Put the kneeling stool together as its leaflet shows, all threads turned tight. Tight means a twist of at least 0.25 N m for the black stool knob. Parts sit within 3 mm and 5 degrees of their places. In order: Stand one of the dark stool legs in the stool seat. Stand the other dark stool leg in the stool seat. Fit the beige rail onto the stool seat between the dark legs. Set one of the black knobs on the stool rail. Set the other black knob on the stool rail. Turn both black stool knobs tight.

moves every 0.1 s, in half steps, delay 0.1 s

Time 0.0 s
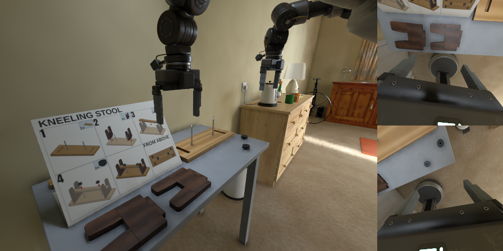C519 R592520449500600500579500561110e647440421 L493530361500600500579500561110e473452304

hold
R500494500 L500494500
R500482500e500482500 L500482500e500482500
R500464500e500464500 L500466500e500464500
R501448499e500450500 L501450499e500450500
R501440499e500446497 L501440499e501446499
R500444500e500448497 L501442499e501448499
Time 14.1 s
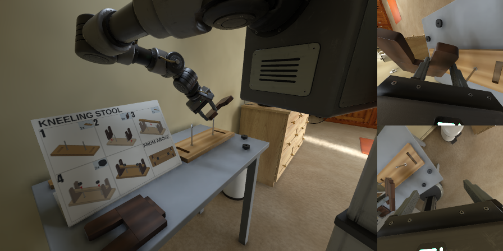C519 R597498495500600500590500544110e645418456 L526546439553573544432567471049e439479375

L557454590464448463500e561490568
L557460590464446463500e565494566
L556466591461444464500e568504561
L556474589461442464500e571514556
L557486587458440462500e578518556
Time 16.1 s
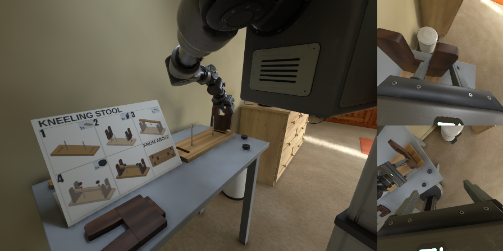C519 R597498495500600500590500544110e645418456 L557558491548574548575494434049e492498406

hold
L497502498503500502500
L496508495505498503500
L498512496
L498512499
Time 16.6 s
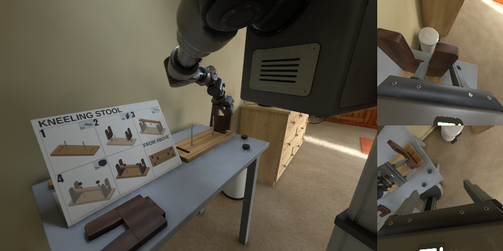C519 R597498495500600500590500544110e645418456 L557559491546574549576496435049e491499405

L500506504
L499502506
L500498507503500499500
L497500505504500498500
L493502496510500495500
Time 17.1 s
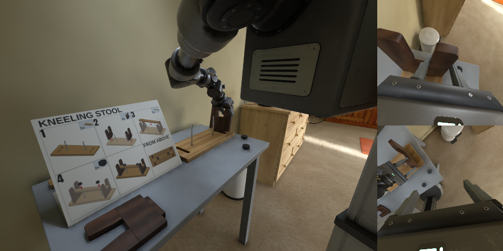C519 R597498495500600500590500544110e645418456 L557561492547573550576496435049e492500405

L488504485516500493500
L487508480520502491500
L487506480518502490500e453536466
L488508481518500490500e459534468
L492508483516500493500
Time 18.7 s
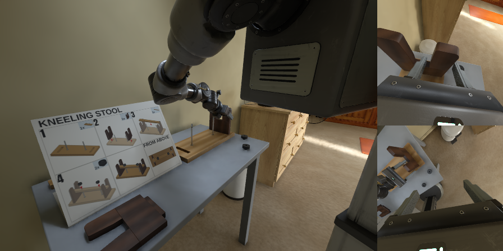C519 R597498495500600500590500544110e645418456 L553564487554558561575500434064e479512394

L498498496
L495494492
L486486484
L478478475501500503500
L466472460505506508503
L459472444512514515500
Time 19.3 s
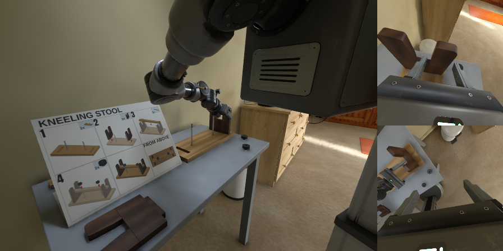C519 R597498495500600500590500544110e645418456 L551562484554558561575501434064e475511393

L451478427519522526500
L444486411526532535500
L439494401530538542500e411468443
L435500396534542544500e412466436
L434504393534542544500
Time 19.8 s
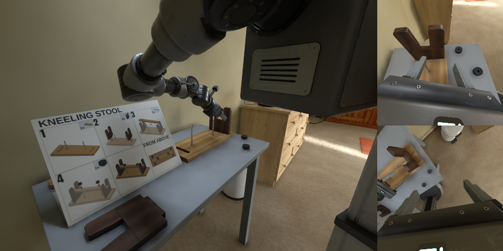C519 R597498495500600500590500544110e645418456 L539558466552560561557528423067e456507382

L433506392532542543500
L432508392532542543500
L432510392530542542500
L432512392530542540500
L430510393530542540500e443476394
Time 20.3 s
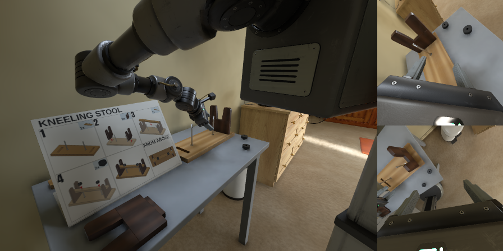C519 R597498495500600500590500544110e645418456 L522559440551562560512564424067e437501362

L431512394529540537500e451476390
L431512394529540537500e457474384
L431514394527540536500e464474379
L431514394527540536500e473472377
L430516396527540536500e481470378
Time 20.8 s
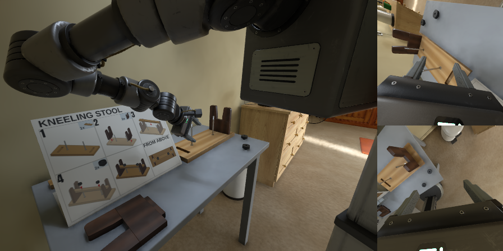C519 R597498495500600500590500544110e645418456 L505562414550564558466576445067e426495334

L429516395529540537500e489464378
L428516396528540534500
L430516396528540534500
L429518398528540534500
L428520396528540534500
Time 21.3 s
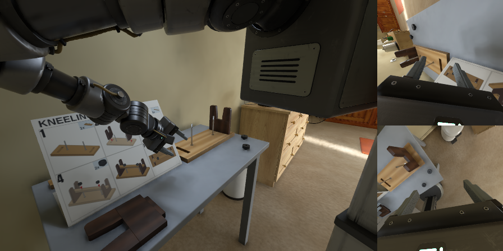C519 R597498495500600500590500544110e645418456 L488565388550565557431570480067e423486304

L427520398528540534500
L427520398528542534500
L427520398528542534500
L426522400528542534500
L424524402528542534500
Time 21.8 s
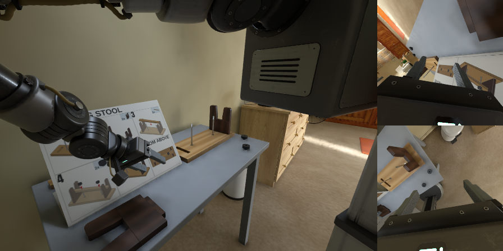C519 R597498495500600500590500544110e645418456 L470570363550566555414547522067e428476283

L422526402528544534500
L425530409529544532500
L428534415529542530500
L442538434525536525500
L457540455517526518500
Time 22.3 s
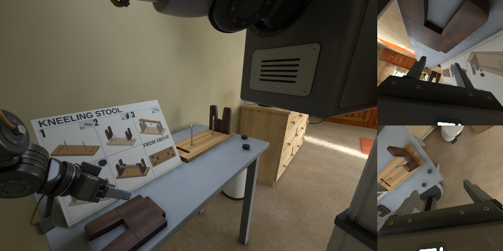C519 R597498495500600500590500544110e645418456 L452577339552567553421513560067e431471276

L474538474510516511500
L488532488
L497522498501502503500
L502512501
hold
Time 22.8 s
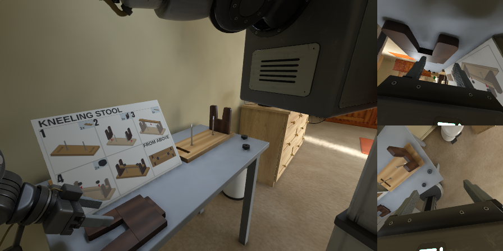C519 R597498495500600500590500544110e645418456 L446585333553567552429501570067e429475280

hold
hold
L500508500
L501518503502498501500
L504528505
L506532509
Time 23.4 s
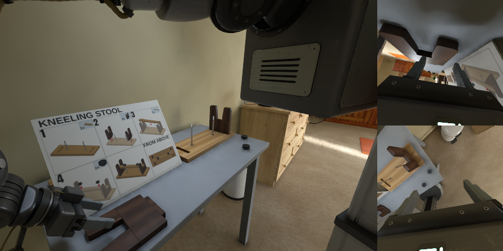C519 R597498495500600500590500544110e645418456 L446587333552567553429500570067e429477281

L506528509
L506520506
L505510503
hold
hold
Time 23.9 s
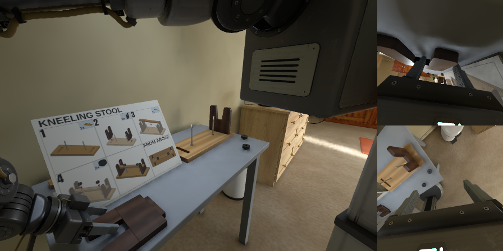C519 R597498495500600500590500544110e645418456 L447593335552567553428500570067e428482284

L500500500500500500460
L500500500500500500460
L500500500500500500460
L500500500500500500460
L500500500500500500460
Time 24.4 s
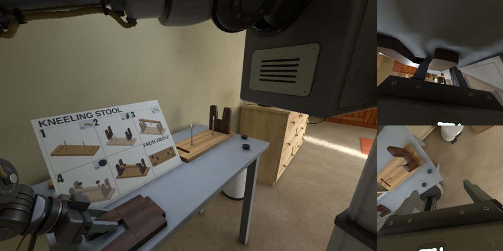C519 R597498495500600500590500544110e645418456 L447593335552567553428500570049e428482284

L500500500500500500490
L500498500500500500490
L500492500500500500490
L500482500
L500466500
L500456500
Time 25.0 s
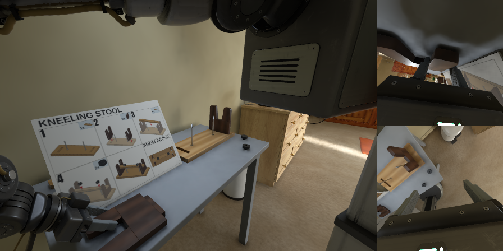C519 R597498495500600500590500544110e645418456 L447591335551567553428500570049e428481284

L500458500
L500470500
L502484501
hold
hold
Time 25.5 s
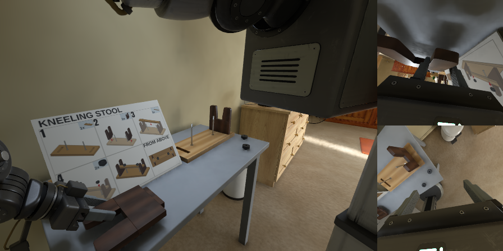C519 R597498495500600500590500544110e645418456 L447584335551567553428500570049e429475279

hold
L501498498
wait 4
L507494504494496494500
L516488512488490488500
L531476526479480477500
L544464539468470468500
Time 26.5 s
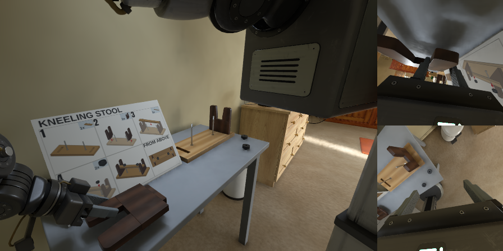C519 R597498495500600500590500544110e645418456 L449583336552568552425507566049e429474279

L555454555458462462500
L562448564453458459500
L564444572453456459500
L563442577451456461500
L560444577451456465500
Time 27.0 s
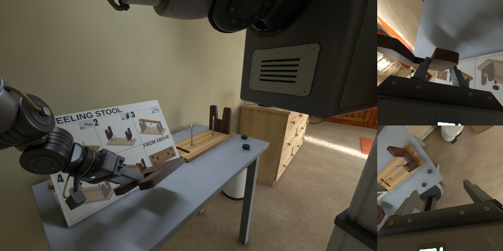C519 R597498495500600500590500544110e645418456 L463571351557568546418549528049e429472279

L560444582453454466500
L556446581455454470500
L555446581455454470500e479516557
L554448583456454473500e478514573
L552450586457454474500
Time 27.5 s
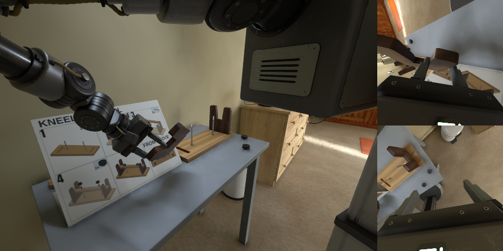C519 R597498495500600500590500544110e645418456 L477559371558571540433570474049e426476288

L552452586457452474500
L550454587456452475500
L547458588457450478500
L549462589457448478500
L547466591457442478500
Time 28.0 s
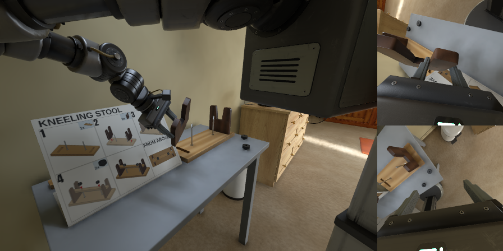C519 R597498495500600500590500544110e645418456 L488548392556574537467560427049e421478311

L543472590456440480500
L540482591456438480500e517490628
L539490590458436481500
L533506587458430484500
L527520578458428484500
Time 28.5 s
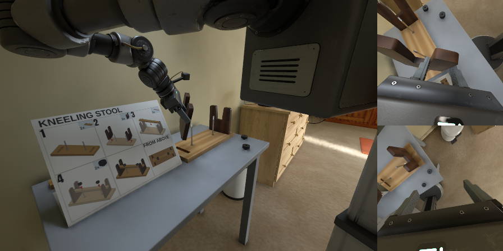C519 R597498495500600500590500544110e645418456 L499544414550579535520529406049e424477341

L517538567462428486500
L510548556465432488500
L504552540474442493500
L499548525482456496500
L497534512489472498500
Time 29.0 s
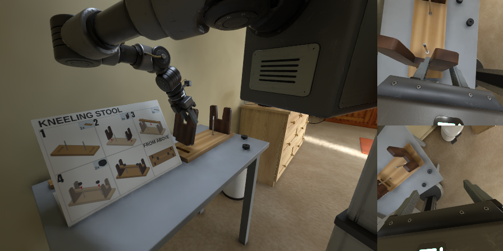C519 R597498495500600500590500544110e645418456 L502554428538586535569499427049e432482361

L497518505494486499500
L499506502
L500502500499498502500
hold
hold
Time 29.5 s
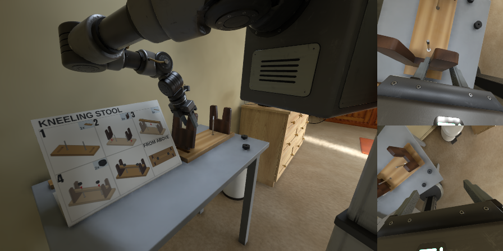C519 R597498495500600500590500544110e645418456 L502558430535587535576495435049e434485364

L499498497
hold
hold
L502504497
L505510496
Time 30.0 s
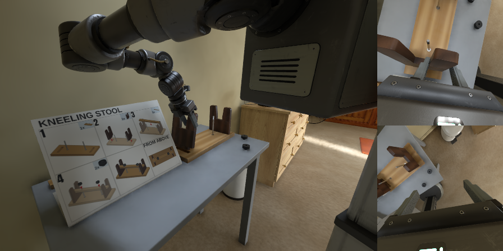C519 R597498495500600500590500544110e645418456 L502558430535587535576496435049e434485364

L505514496
L501512498503502499500
L501508503
L499502506
L499500509
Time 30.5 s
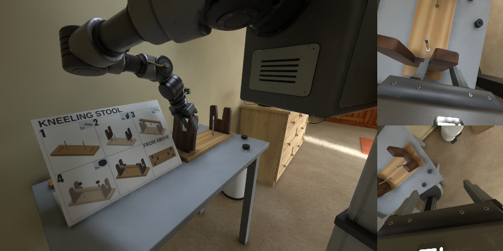C519 R597498495500600500590500544110e645418456 L502561429536587535575496434049e434487363

L497500505503500499500
L495502497509500496500
L491504485516500493500e480514452
L488506481518500490500
L488506478518500490500
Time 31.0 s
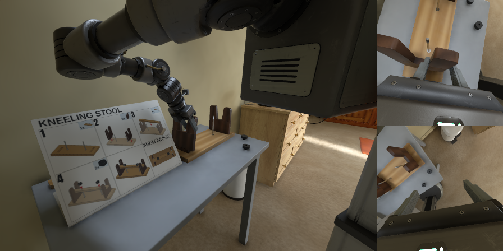C519 R597498495500600500590500544110e645418456 L501562429539583540575498434049e432489359

L489508479518500490500
L490508482517500492500
L494510487510500495500
L497510493
hold
